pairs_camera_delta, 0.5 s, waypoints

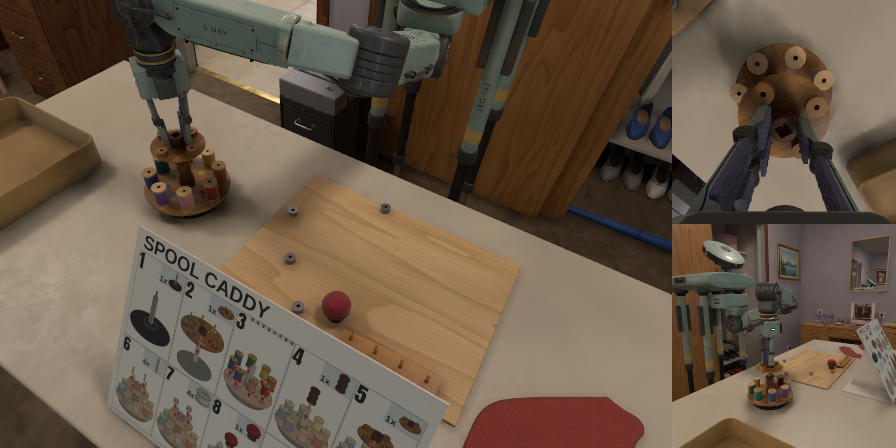R -305 -174 881, -5 68 74, -90 29 -33, 26. Base. Camera 709, 5 -68 -73

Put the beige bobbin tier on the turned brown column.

position x=+0 y=+8 z=+9 grip=-10
